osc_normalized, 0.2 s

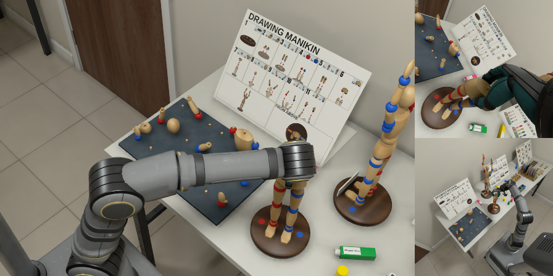R 466 -178 1042, 1 1 -100, 92 40 1, 33, tips 11 16 104, 19 62 105, 5 62 105. Base. Camera -96 -493 1885, 46 47 -76, 71 -70 -1

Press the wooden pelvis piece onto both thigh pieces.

[-0.001, -0.001, 0.001, 0.000, 0.000, 0.000, 0.54, -0.002, -0.071, 0.034, 0.008, 0.036, 0.013, 0.001, 0.035, 0.014, 0.000, 0.000, 0.000]
